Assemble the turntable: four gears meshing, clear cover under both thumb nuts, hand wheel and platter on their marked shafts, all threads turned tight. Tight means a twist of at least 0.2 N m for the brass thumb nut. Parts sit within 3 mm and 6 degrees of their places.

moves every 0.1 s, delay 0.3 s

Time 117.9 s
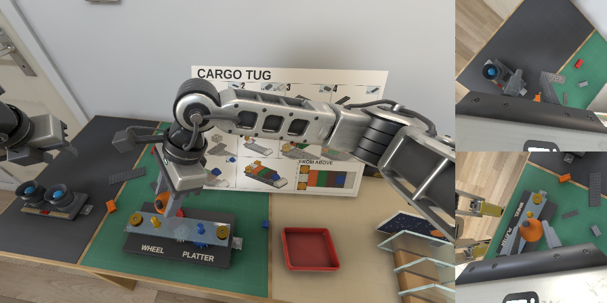C547 R468588298463590478449500586044e559552310 L408582324485591539593500536037e373525245

R492510494
R497510498
R500510500
R500509501
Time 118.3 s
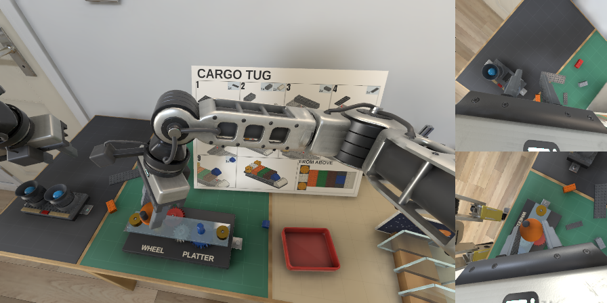C547 R462592294464590478447500585044e553554309 L408583324485591539593500536037e373525245

R500506501
hold
hold
R500501500500500500514
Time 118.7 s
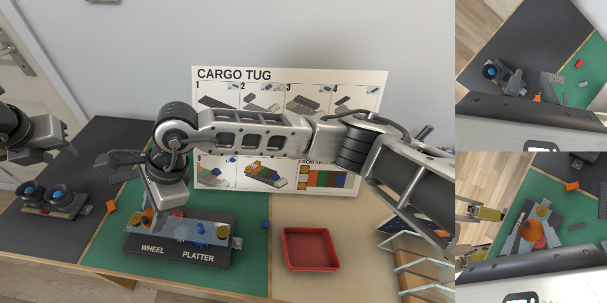C547 R462595294463590478447500585044e554556308 L408582324485591539593500536037e373525245

hold
hold
hold
hold
